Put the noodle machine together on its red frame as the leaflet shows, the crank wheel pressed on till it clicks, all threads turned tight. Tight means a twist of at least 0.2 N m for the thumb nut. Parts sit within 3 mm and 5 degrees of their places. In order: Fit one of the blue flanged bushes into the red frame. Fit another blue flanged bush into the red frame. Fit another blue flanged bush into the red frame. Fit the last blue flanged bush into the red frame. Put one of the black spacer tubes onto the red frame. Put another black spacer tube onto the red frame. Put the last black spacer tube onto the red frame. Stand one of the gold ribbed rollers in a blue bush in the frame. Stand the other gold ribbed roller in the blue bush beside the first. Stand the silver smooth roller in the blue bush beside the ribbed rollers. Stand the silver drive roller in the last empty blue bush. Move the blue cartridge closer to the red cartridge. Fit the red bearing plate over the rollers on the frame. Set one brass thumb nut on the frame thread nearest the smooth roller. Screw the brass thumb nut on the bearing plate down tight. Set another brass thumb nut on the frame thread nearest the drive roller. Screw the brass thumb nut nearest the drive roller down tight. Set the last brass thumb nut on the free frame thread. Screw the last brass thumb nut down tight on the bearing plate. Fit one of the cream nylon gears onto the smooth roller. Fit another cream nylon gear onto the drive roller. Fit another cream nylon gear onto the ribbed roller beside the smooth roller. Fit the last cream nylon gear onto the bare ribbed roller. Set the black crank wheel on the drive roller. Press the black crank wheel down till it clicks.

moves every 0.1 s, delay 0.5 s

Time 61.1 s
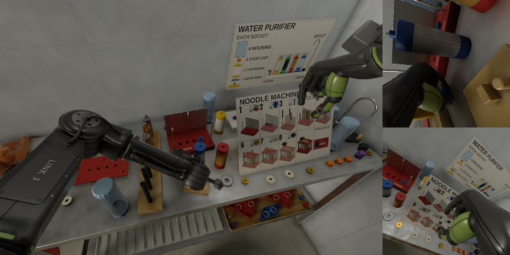C544 R569557328500600500486500599019t515524624i515571625m507543574r490540566l479539559e626550269 L484643341445582513485505401003t514465623i516440625m507455562r490457556l478458551e440566315 E502544

Lt503517501i500492500m500501509r500501504l500501503
Lt504513501m500501507r500503504l501501506
L499500499t504510500m500500505r500503504
Lt505507500r500501505l501501504
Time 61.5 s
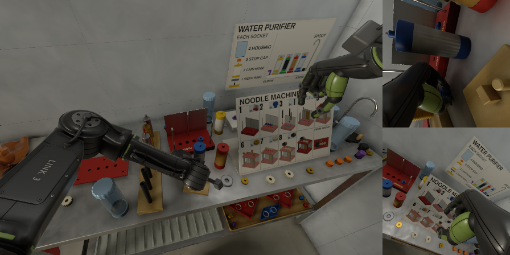C544 R569557328500600500486500599019t515524624i515571625m507543574r490540566l479539559e626550269 L484643341445582513485505401005t513466623i516437625m507455562r490457556l478458551e440567314 E502544

Lt505505501l500500502
Lt505503501r500500502l500500501
Lt505502501m500500501
Lt506501501
